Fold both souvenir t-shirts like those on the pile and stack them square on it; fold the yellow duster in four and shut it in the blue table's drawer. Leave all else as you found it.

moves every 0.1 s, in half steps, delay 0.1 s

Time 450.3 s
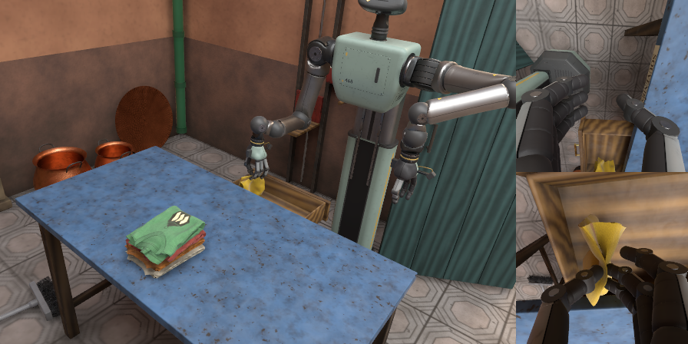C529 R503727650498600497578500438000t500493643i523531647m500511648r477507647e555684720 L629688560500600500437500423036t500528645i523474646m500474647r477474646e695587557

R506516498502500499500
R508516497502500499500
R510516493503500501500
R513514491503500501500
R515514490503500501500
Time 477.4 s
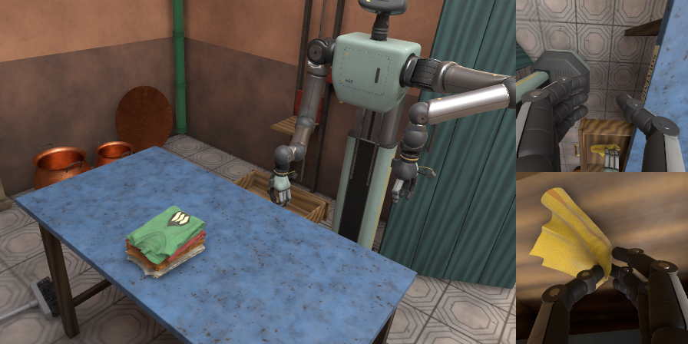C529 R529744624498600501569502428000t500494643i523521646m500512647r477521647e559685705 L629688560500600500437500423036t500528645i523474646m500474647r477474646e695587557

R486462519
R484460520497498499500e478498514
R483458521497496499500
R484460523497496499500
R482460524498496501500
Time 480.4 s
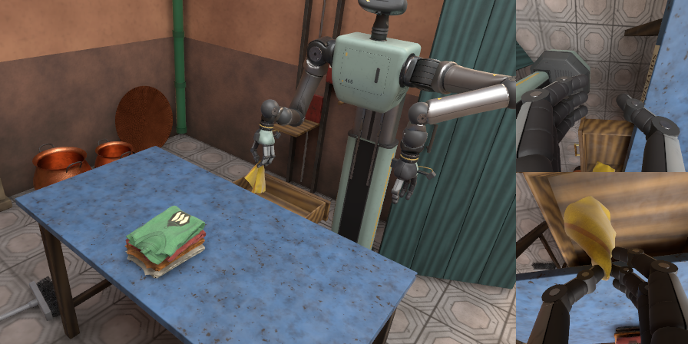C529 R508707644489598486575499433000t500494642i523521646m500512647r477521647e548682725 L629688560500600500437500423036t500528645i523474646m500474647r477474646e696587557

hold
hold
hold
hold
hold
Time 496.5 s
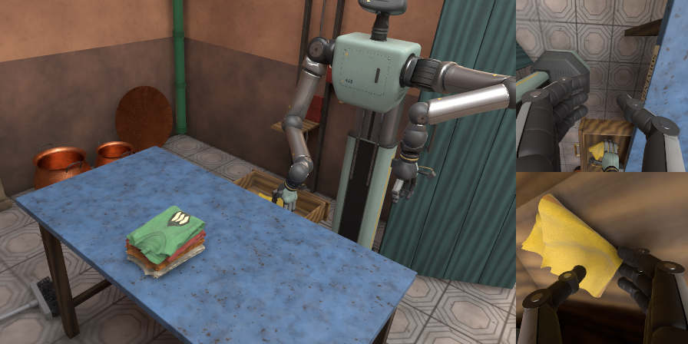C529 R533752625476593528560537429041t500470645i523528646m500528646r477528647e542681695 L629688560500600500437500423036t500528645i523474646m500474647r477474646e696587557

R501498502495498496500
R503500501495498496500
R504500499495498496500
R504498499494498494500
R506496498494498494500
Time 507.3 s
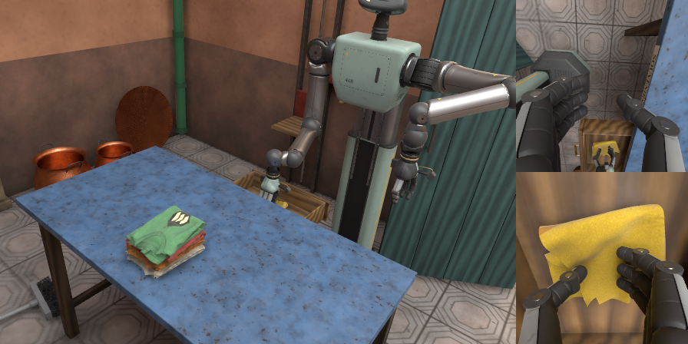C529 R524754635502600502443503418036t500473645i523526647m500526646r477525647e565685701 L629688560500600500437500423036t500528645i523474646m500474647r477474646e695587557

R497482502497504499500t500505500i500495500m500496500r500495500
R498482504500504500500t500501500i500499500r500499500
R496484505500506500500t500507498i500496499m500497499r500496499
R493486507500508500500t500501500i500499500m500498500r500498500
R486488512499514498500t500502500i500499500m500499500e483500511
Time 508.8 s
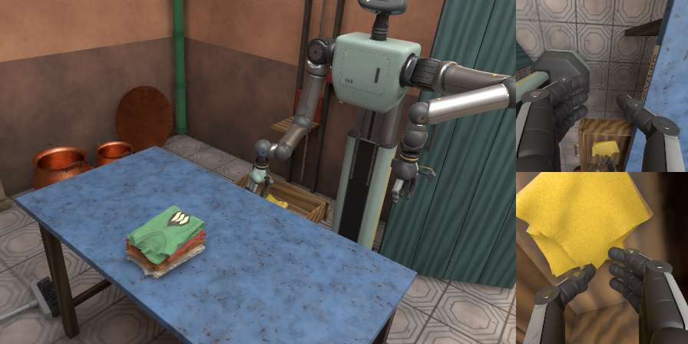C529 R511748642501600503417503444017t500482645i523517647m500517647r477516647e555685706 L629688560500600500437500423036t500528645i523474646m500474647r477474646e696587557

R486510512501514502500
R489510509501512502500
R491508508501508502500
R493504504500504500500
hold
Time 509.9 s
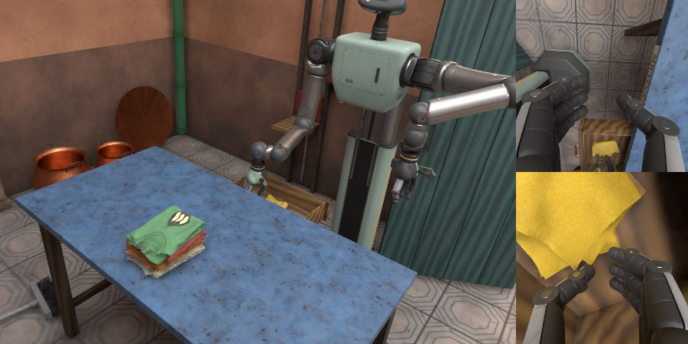C529 R507752644501600504411503454017t500482645i523517647m500517647r477516647e557685703 L629688560500600500437500423036t500528645i523474646m500474647r477474646e696587557

R502504499498494501500
R503506501500494500500
R503506501500494500500
R501508502500494500500
R499510503
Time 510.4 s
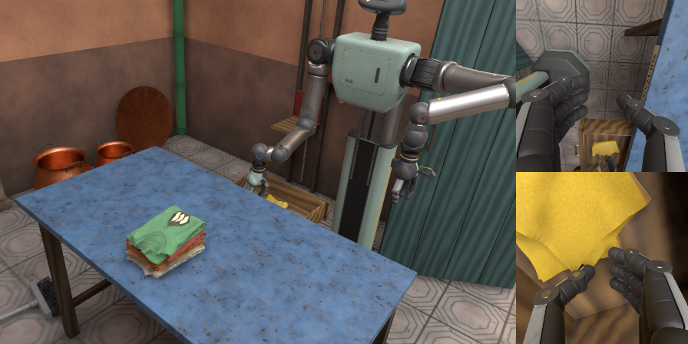C529 R508753643500600504414502449017t500482645i523517647m500517647r477516647e560685701 L629688560500600500437500423036t500528645i523474646m500474647r477474646e696587557

R499512503
R499510503
R499508503
R501506502
hold
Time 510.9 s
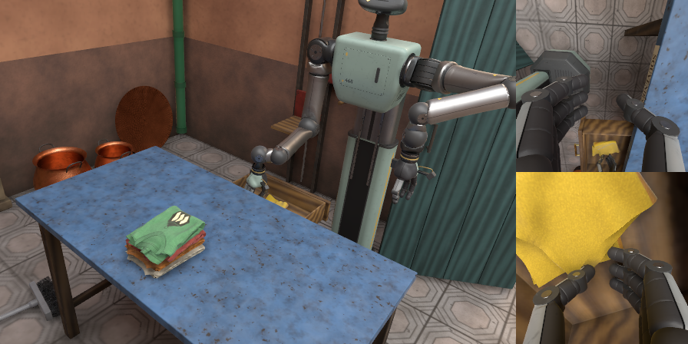C529 R508756643500600503415502448017t500482645i523516647m500517647r477516647e563685699 L629688560500600500437500423036t500528645i523474646m500474647r477474646e696587557

hold
hold
R501502504501498502500t500498500i500502500m500501500r500502500
R501502504501496502500t500494500i500506500m500505500r500505500
R502502506500492500500t500490500i500511500m500508500r500508500
R503502505500488500500t500485500i500516500m500510500r500510500
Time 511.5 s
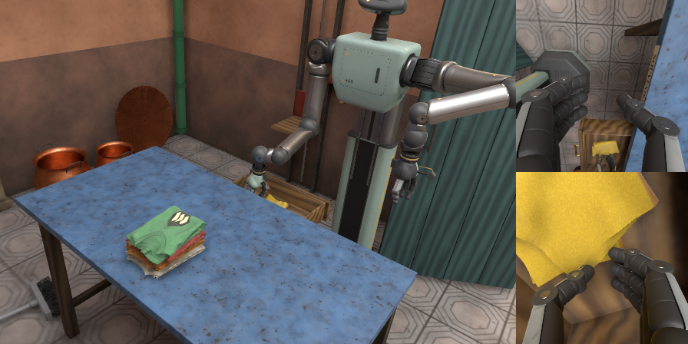C529 R508756644500600504416502446022t500480645i523518646m500519647r477519647e563685699 L629688560500600500437500423036t500528645i523474646m500474647r477474646e695587557

R502502506500488500500t500482499i500520500m500511500r500511500
R502500506500490500500t500481499i500520500m500510500r500510500
R502500506501492502500t500485499i500517500r500507500
R501500504501492502500t500496500
R501500504500492500500i500505501m500498500r500499500
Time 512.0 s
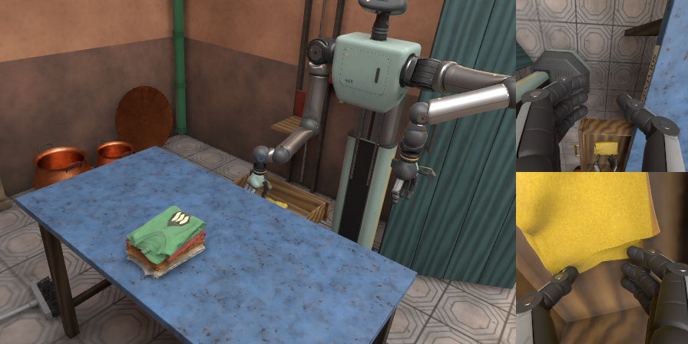C529 R509756645499600504422501438057t500458644i523541645m500533647r477533647e564685701 L629688560500600500437500423036t500528645i523474646m500474647r477474646e695587557

R502500506500492500500t500509500i500494501m500494499r500495499
R502500506500494500500t500515499i500489501m500492499r500492499
R502500506500494500500t500517497i500487499m500492498r500492498
Rt500513498i500489499m500493499r500493499
R502502503500498500500t500506500i500492500m500495500r500494500
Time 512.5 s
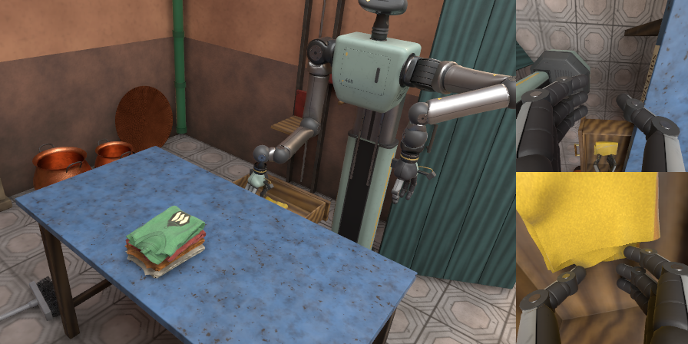C529 R509756645498600503426501433035t500472643i523534646m500525645r477525645e565685703 L629688560500600500437500423036t500528645i523474646m500474647r477474646e695587557

R502500503500498500500t500501501
Ri500496501m500498501
Rt500499501m500498500
Rt500494502i500500501m500508501r500508501
Rt500491501i500505500m500512500r500512501
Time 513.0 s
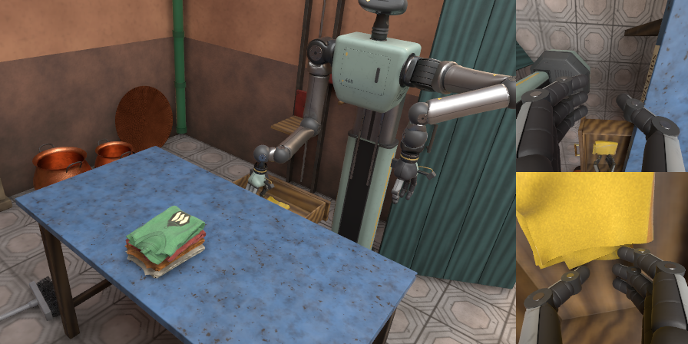C529 R509756646498600503426501432028t500475644i523528646m500521646r477521646e565685704 L629688560500600500437500423036t500528645i523474646m500474647r477474646e695587557

R499502503t500490501i500508500m500512500r500512501
Ri500508500
Ri500507501
Rt500498500i500506501
hold
R498498501
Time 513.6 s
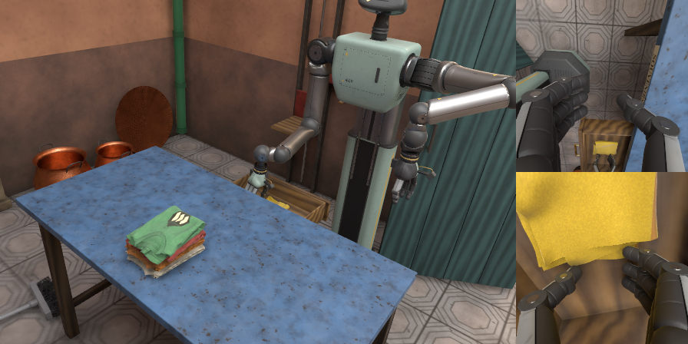C529 R509756646498600503427501432052t500465645i523534646m500534646r477534647e565685704 L629688560500600500437500423036t500528645i523474646m500474647r477474646e695587557

R499494503
R501490502
R501486502i500499500
R501488502i500497500
hold
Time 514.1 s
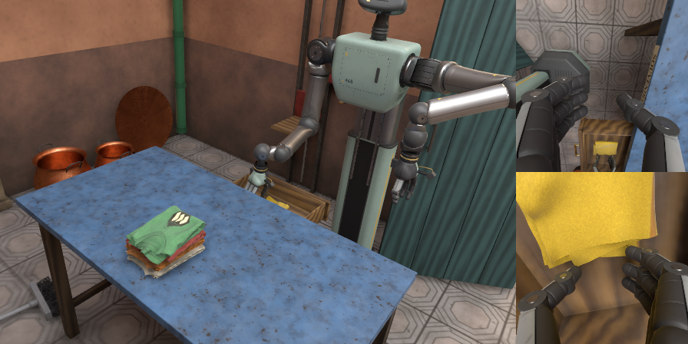C529 R509754646498600503426501432052t500464645i523537647m500534646r477534647e563685705 L629688560500600500437500423036t500528645i523474646m500474647r477474646e695587557

hold
R498498501m500501500r500501500
R498498501500502500500
R501498502500506500500
R504498502499508498500
R504498502499510498500
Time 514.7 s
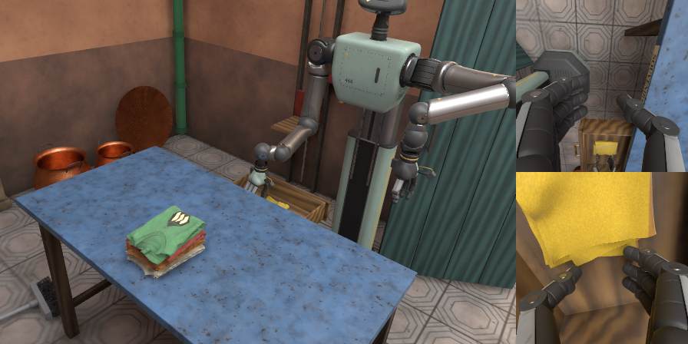C529 R510753646498600504425501434052t500464645i523535647m500534646r477534647e562685706 L629688560500600500437500423036t500528645i523474646m500474647r477474646e696587557

R506498501498510501500
R506498501498510501500
R507500503500510500500
R506500501500510500500
R504498502500508500500
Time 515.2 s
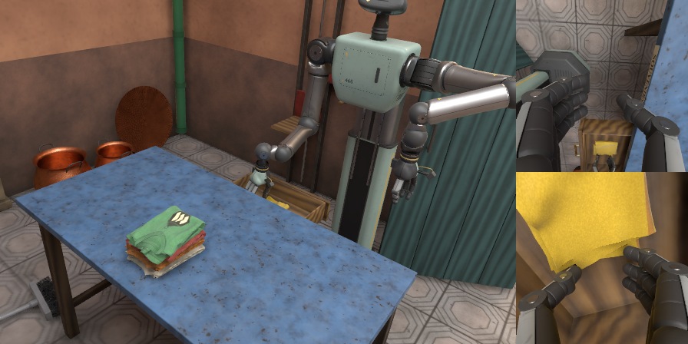C529 R511753646499600503419501441053t500464645i523535647m500534646r477534647e562685706 L629688560500600500437500423036t500528645i523474646m500474647r477474646e695587557

R504498502500506500500
hold
hold
hold
R496500501
R493500500
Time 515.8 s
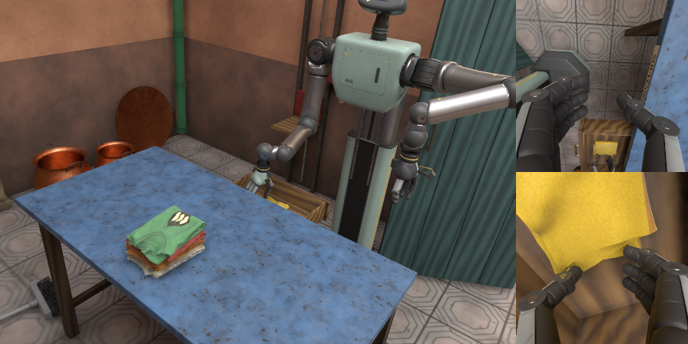C529 R512753645499600504417501445053t500464645i523535647m500534646r477534647e562685706 L629688560500600500437500423036t500528645i523474646m500474647r477474646e695587557

R492502498499498498500
R492504498
R494506499500498500500
R497508502
R499508503
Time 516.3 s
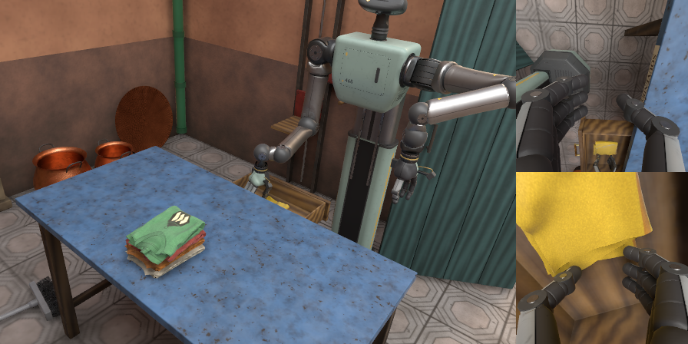C529 R510754645499600503417501444053t500464645i523535647m500534646r477534647e563685703 L629688560500600500437500423036t500528645i523474646m500474647r477474646e695587557

R501508502
hold
R499502503
R499502503t500499500
hold
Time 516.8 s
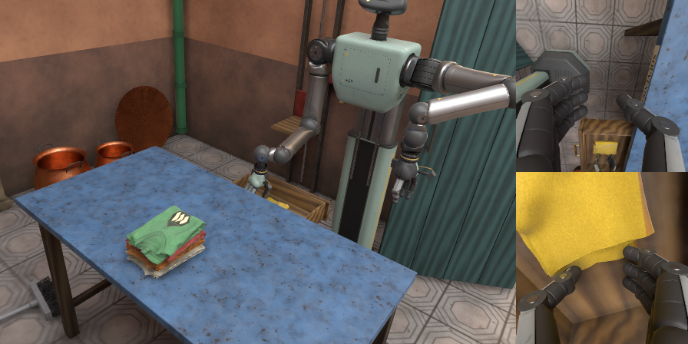C529 R510756645499600503417501444053t500464645i523535647m500534646r477534647e564685702 L629688560500600500437500423036t500528645i523474646m500474647r477474646e695587557

Rt500498500i500502500m500502500r500502500
R501502504500498500500t500493500i500506500m500505500r500505500
R501502504500494500500t500489500i500511500m500508501r500508500
R502500506500494500500t500485500i500515500m500510501r500510500
R503500508500494500500t500486500i500515499m500507500
R502500506501494502500t500493500i500512499
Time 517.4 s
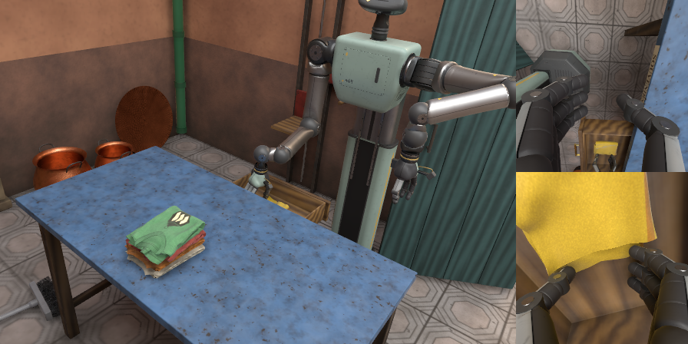C529 R510756645499600503419501441073t500453645i523545647m500543647r477543647e565685703 L629688560500600500437500423036t500528645i523474646m500474647r477474646e695587557

R502500506501494502500t500499500
R502500506500494500500t500503500i500503500m500501500
R502500506498494501500m500499500r500499500
R503500505498496501500t500506500i500496501m500498500r500498500
R503500505500498500500t500509500i500493501m500496500r500496500
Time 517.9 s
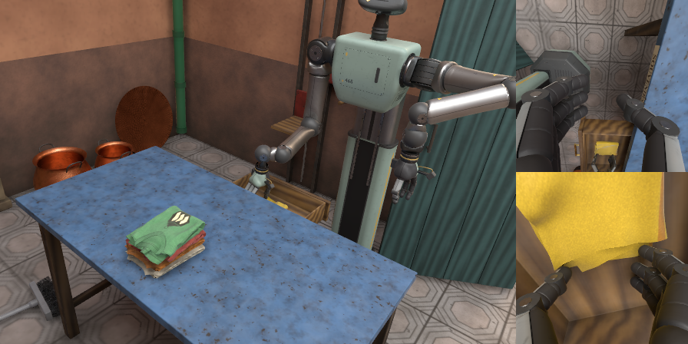C529 R511756646498600503423500436076t500451645i523553646m500545647r477545647e566686705 L629688560500600500437500423036t500528645i523474646m500474647r477474646e695587557

Rt500511500i500491501m500494500r500494500
hold
Ri500493500m500495500r500495500
Ri500494500m500496500r500496500
Ri500494500m500496500r500496500
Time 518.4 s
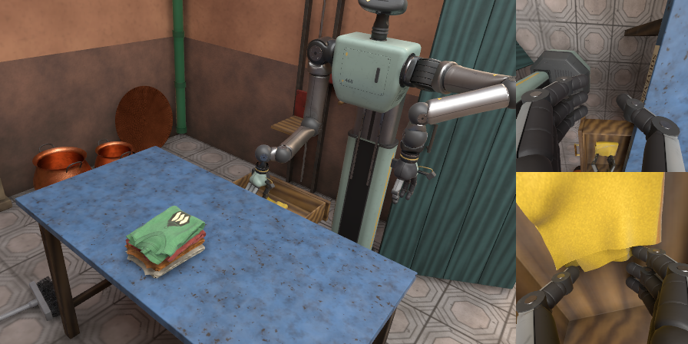C529 R511756647498600503423500436059t500462645i523545647m500538647r477539647e566686705 L629688560500600500437500423036t500528645i523474646m500474647r477474646e695587557

hold
Rm500498500
Ri500497500m500498500r500498500
hold
R499498503
hold
R499494503i500498500
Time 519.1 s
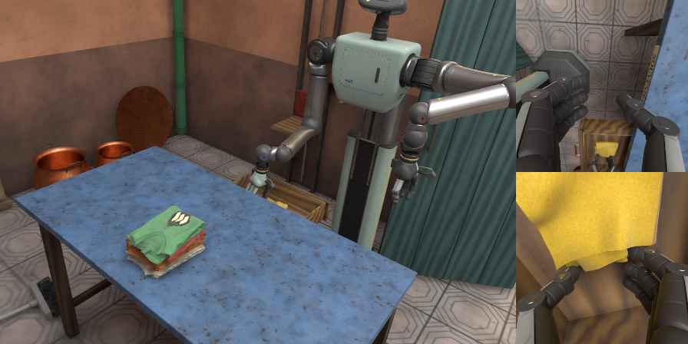C529 R511756647498600503423500436055t500463645i523540647m500534647r477535647e566686705 L629688560500600500437500423036t500528645i523474646m500474647r477474646e695587557

R499490503
R498486504
R498482504t500498500i500499500m500504500r500503500
R497478502497498499500t500494500i500502500m500507500r500507500
R498476504t500491500i500506500m500510500r500510500
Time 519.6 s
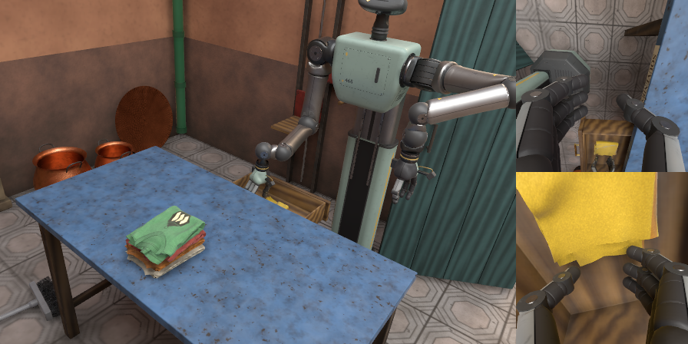C529 R510752647498600503423500436057t500462645i523539647m500536647r477536647e563686708 L629688560500600500437500423036t500528645i523474646m500474647r477474646e695587557

R502468503496498501500t500491500i500507500m500509500r500509500
R502460506493498504500
R502454506492496505500
R504450507492496503500
R505450508491496504500
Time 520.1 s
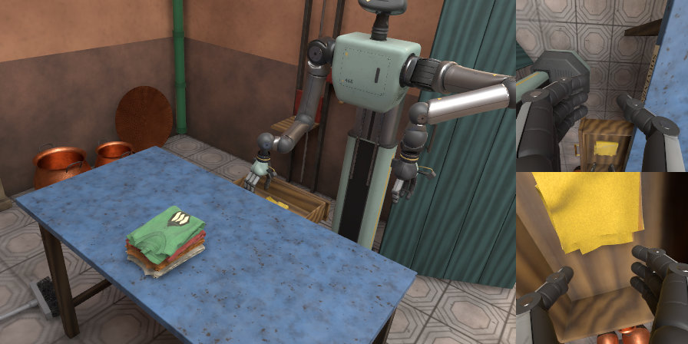C529 R510742648495600497425494434076t500453645i523545647m500546647r477546647e559685716 L629688560500600500437500423036t500528645i523474646m500474647r477474646e695587557

R505452511490494507500
R508456512489494509500
R509460513487494513500
R508462516487492513500
R512464518488492510500
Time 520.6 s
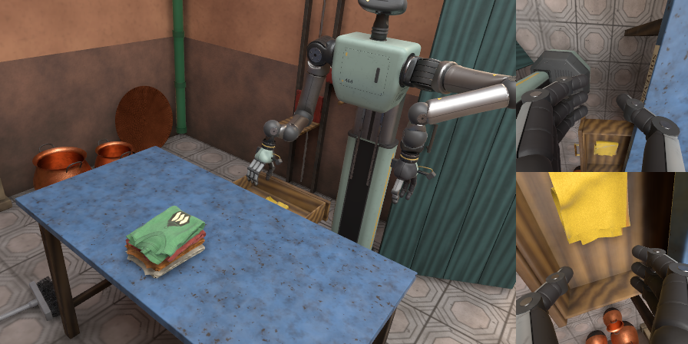C529 R512730650487598486430481431076t500453645i523546647m500546647r477546647e559683727 L629688560500600500437500423036t500528645i523474646m500474647r477474646e695587557

R512468518488494510500
R509470518489494512500
R508476516492494510500
R507480514493496507500
R505488511496498505500
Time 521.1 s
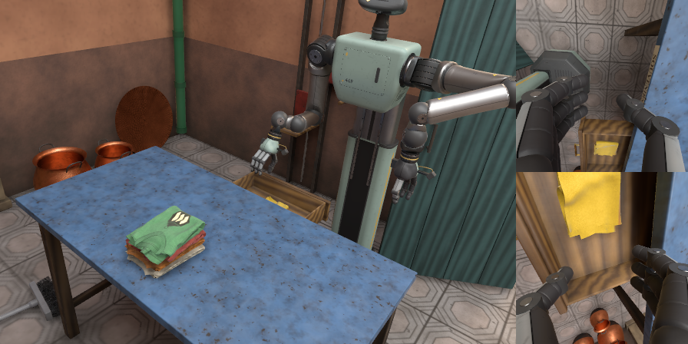C529 R514722654479595476437468430076t500453645i523546647m500546647r477546647e572683732 L629688560500600500437500423036t500528645i523474646m500474647r477474646e695587557

hold
hold
hold
hold
hold
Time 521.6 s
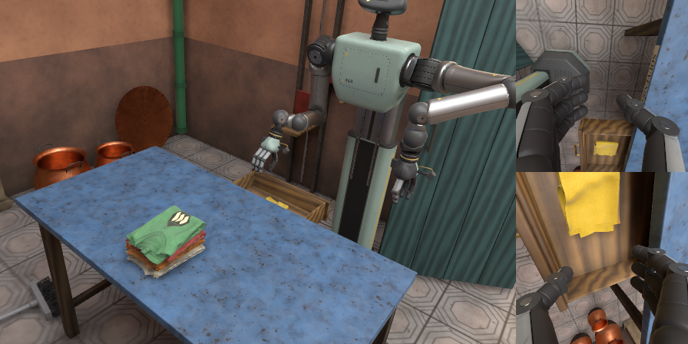C529 R515721655477594475437466430076t500453645i523546647m500546647r477546647e576682732 L629688560500600500437500423036t500528645i523474646m500474647r477474646e695587557

R501498502e527500497
Re541496497
Re540496495
R499498503498500501500e536496496
Re543496493
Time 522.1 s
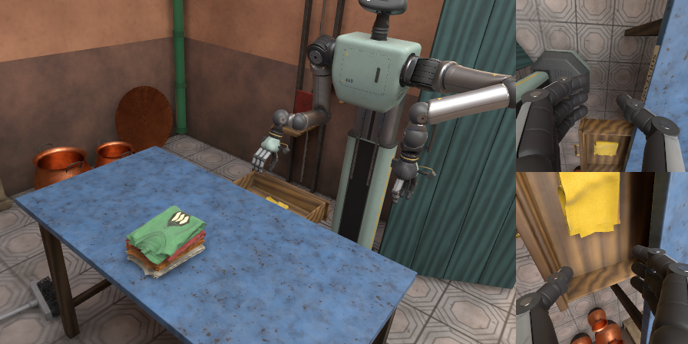C529 R515721655477594475437466430076t500453645i523546647m500546647r477546647e581681733 L629688560500600500437500423036t500528645i523474646m500474647r477474646e695587557

R501498502e537494495
Re529494493
Re528496489
Re527498487
hold
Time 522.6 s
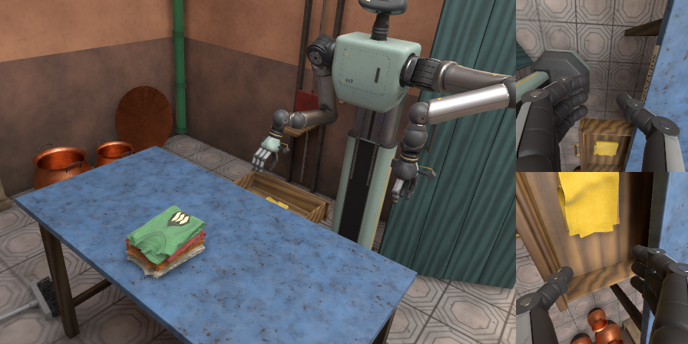C529 R515721655477594475437466430076t500453645i523546647m500546647r477546647e589680732 L629688560500600500437500423036t500528645i523474646m500474647r477474646e695587557

Re522498483
hold
R501500502e519498478
Re518500474
Rt500501500i500499500m500499500r500499500
